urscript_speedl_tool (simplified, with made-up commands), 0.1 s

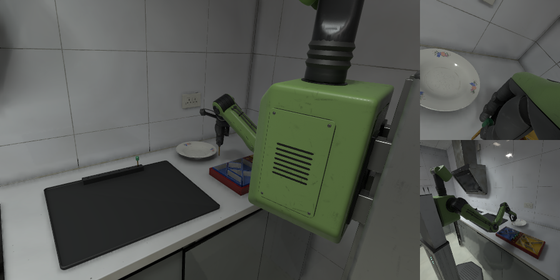R 66 425 1073, 0 100 0, 14 0 99, 5, tips 14 35 125, 24 55 126, 6 56 125, -10 42 57. Base. Camera 550, 2 36 93, 100 -6 0

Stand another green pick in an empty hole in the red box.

speedl(in_tool([0.000, 0.000, 0.000, 0.00, 0.00, 0.00]), a=5)
rq_move(255)
set_thumb([0.000, 0.000, 0.000])
set_index([0.000, 0.000, 0.000])
set_middle([0.000, 0.000, 0.000])
set_ring([0.000, 0.000, 0.000])
set_base([0.000, 0.000, -0.48])
